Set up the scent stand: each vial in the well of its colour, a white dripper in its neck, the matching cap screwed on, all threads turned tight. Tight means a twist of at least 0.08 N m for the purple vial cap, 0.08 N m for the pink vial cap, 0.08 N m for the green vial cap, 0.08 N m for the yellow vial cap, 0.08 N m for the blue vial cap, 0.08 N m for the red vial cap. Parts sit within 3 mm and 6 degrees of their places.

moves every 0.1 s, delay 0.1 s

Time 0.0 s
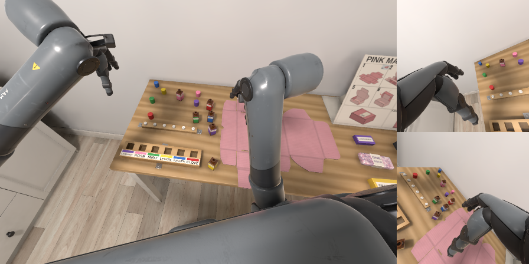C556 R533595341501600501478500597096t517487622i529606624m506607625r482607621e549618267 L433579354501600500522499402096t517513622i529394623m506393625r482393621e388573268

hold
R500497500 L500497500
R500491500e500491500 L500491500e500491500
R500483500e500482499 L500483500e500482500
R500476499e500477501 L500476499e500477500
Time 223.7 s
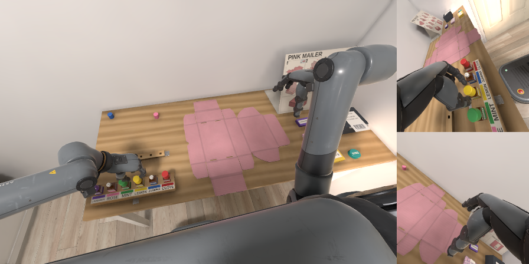C556 R571595349501600500478500597096t517487622i529606623m506607625r482607621e571615271 L440649303492599493416489447017t517477623i526430625m506456575r487460567e372557235

L499500499501453500500
L500500498501449501500
L500500498501447501500
L499500498502446501500
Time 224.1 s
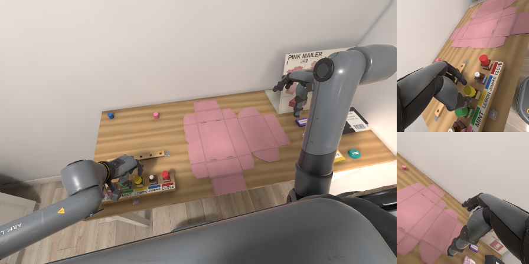C556 R571594349501600500478500597096t517487622i529606623m506607625r482607621e572615271 L439649302498599488472488405017t517477623i526430625m506456575r487460567e375568222

L499502498501446502500
L500505498500446502500
L501506498500446501500
L502507497500447501500t500499500i500501500
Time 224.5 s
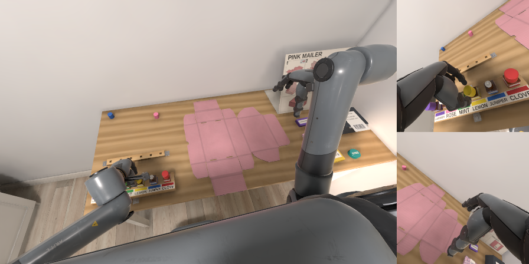C556 R571594350501600500478500597096t517487622i529606623m506607625r482607621e572615271 L439651301506599490549488413017t517477623i526430625m506456575r487460567e388591215

L502505497500452502500t500495500i500505500e546541510
L502502498500461502500e539530512
L502499499500475501500i500505500
Lt500501500i500505500
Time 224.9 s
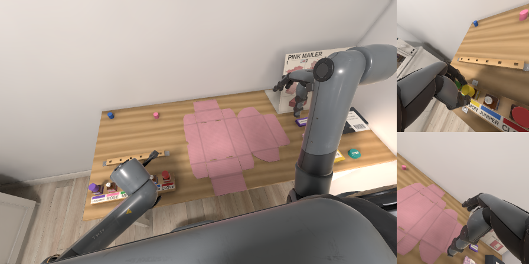C556 R571594349501600500478500597096t517487622i529606623m506607625r482607621e571615271 L440652301511599496591489460012t517474624i525434625m506456575r487460567e406608217

Lt501496499i500506498m500500499
L500500500t501488497i499512496m500500497r500500497
Lt502479494i498517493
Lm500500497r500500497
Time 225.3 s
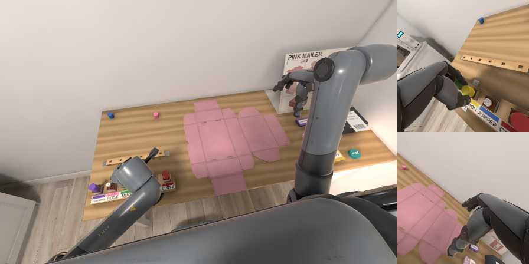C556 R571594350501600500478500597096t517487622i529606623m506607625r482607621e572615271 L440652301510599496593489464010t516473623i525437624m506456573r487460565e409610218

Li499517494m500500497r500500497
Lt504481495m500500497r500500497
L500499500500509500500i499518494m500500497
L500500501500523500500m500500497r500500497
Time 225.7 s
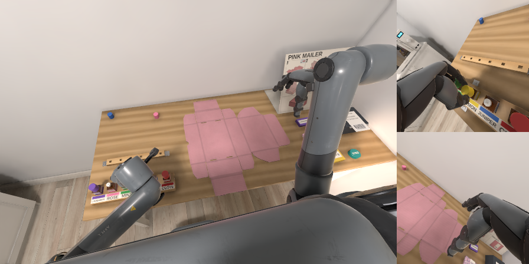C556 R571594349501600500478500597096t517487622i529606623m506607625r482607621e571615271 L440652301510599496592489462009t515471623i525436625m506456570r487460561e409610218

L499500501500537500500e462472493
L499500502500548499500t505482495i498519493m500500497r500499497
L499500502500554499500
L500499502500556499500e455446499
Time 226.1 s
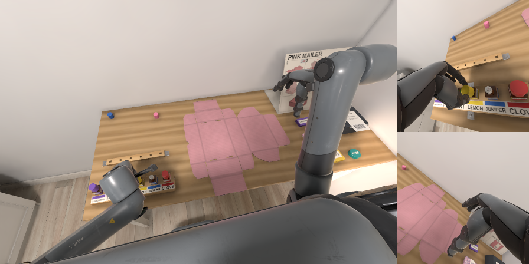C556 R571594349501600500478500597096t517487622i529606623m506607625r482607621e572615271 L440653301506599491555489418009t515471623i525436625m506456566r487459558e395600215

L501499502500555499500m500499498r500499499
L501500502500555499500
L501500502500553499500
L501500501500551499500
